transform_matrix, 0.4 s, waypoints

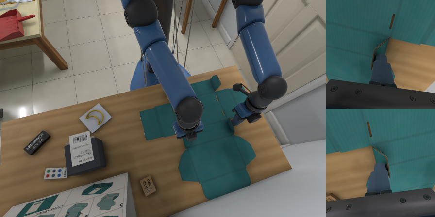R 634 -102 69, 18 11 -98, 1 99 12, 0. L 635 116 70, 18 -12 -98, 1 99 -12, 0. Base. Camera 712 -263 699, -32 15 -93, 29 95 6
right matrix: -0.984 0.005 0.176 0.634 0.026 0.993 0.114 -0.102 -0.174 0.117 -0.978 0.069; gripper: 0.000
left matrix: -0.984 0.010 0.175 0.635 -0.011 0.993 -0.117 0.116 -0.175 -0.117 -0.978 0.070; gripper: 0.000
base: 0.000 0.000 0.000

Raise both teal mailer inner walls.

right matrix: -0.985 0.006 0.173 0.634 0.013 0.999 0.038 -0.136 -0.173 0.040 -0.984 0.088
left matrix: -0.986 0.009 0.169 0.636 0.003 0.999 -0.039 0.152 -0.170 -0.038 -0.985 0.089
